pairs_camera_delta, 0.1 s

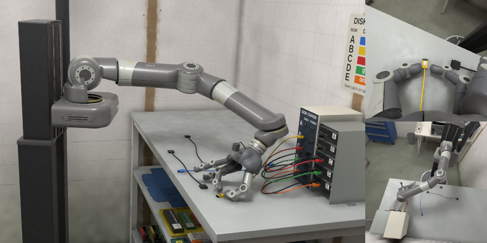R 129 232 1486, -62 78 -11, -56 -35 75, 17, tips 0 -22 158, 30 124 157, 0 19 160, -30 125 157. Base. Camera 613, 5 -97 -26

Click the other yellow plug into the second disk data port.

position x=+0 y=+2 z=+1 rotation rx=+0.0 ry=-0.1 rz=-0.1 thumb thumb_x=+0 thumb_y=+0 thumb_z=+0 index index_x=+0 index_y=+0 index_z=+0 middle middle_x=+0 middle_y=+0 middle_z=+0 ring ring_x=+0 ring_y=+0 ring_z=+0 | base forward=+0 left=+0 turn_left=+0.0
